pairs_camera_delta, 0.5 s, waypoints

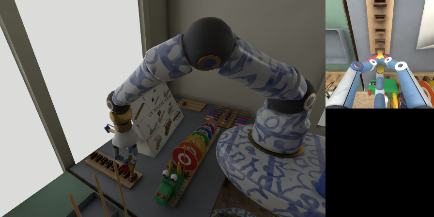R -130 200 658, 4 89 46, 89 -24 39, 0, tips 0 -7 146, 6 3 146, -8 5 146. Base. Camera 592, -4 -89 -46

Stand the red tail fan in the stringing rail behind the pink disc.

position x=+18 y=-32 z=-5 thumb thumb_x=+0 thumb_y=+8 thumb_z=-4 index index_x=-10 index_y=-6 index_z=-6 middle middle_x=+11 middle_y=-7 middle_z=-7
